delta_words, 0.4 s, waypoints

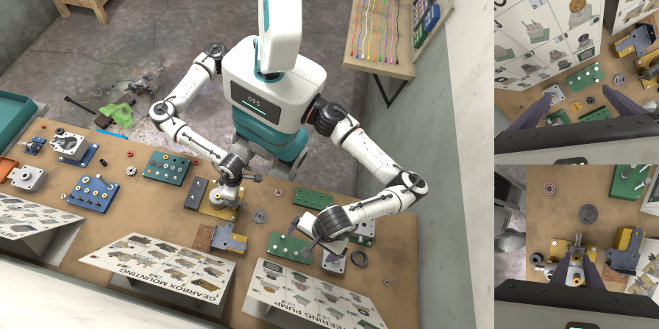R -31 995 387, 0 100 0, -26 0 -97, 31. L 215 878 183, 0 100 0, -81 0 59, 128. Base. Camera 1090, 2 88 47, 100 -2 0

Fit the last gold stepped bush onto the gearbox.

R left 7 up 16 away 4 B500500500
